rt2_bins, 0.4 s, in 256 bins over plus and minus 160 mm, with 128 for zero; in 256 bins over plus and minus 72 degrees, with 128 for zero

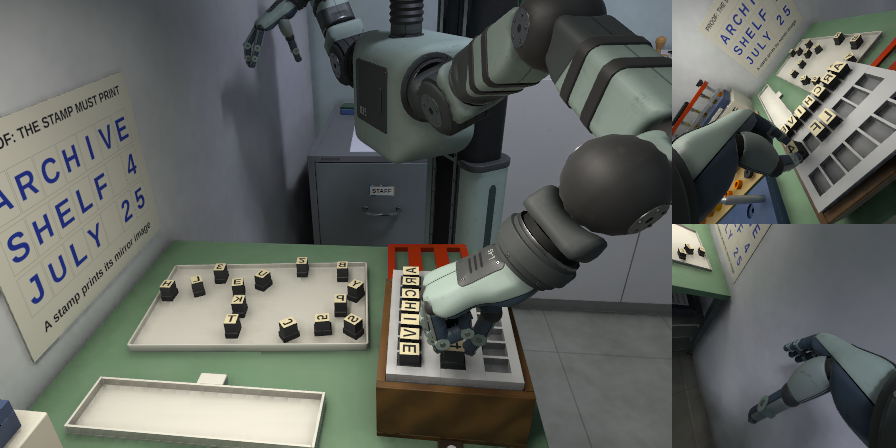R 282 -139 251, 0 0 -100, 100 0 0, 81, tips 13 -10 103, 18 89 104, 3 90 105, -11 90 102. L 327 610 103, -3 -6 -100, -86 50 0, 6, tips 13 -26 104, 13 -53 105, 5 -38 52, -8 -36 47. Base. Camera 547 906 425, -30 -83 -47, -93 37 -5

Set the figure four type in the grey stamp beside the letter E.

0 128 128 128 128 128 128 0 128 128 128 128 128 128 128 128 128 128 128 128 127 128 124 128 128 128 255 129 119 124 130 137 123 128 128 129 128 128 128 128 128 128
